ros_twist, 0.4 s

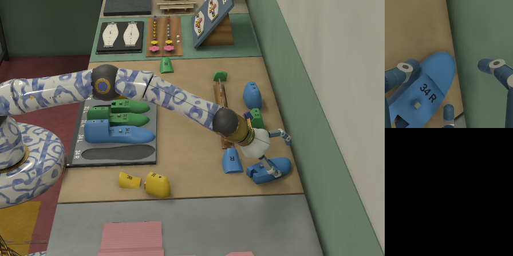R 852 -8 53, 63 31 -71, 71 -60 36, 93, tips 0 -55 146, 47 27 147, -47 27 147. Base. Camera 585 -1359 1078, 2 83 -56, 100 -3 -2

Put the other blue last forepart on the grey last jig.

twist: {linear: {x: -0.007, y: -0.002, z: -0.046}, angular: {x: 0.00, y: 0.00, z: 0.00}}
gripper: {position: 0.084}
thumb: {thumb_x: 0.000, thumb_y: 0.013, thumb_z: 0.000}
index: {index_x: -0.012, index_y: -0.005, index_z: 0.000}
middle: {middle_x: 0.012, middle_y: -0.007, middle_z: 0.000}
cmd_vel: {linear: {x: 0.000, y: 0.000}, angular: {z: 0.000}}
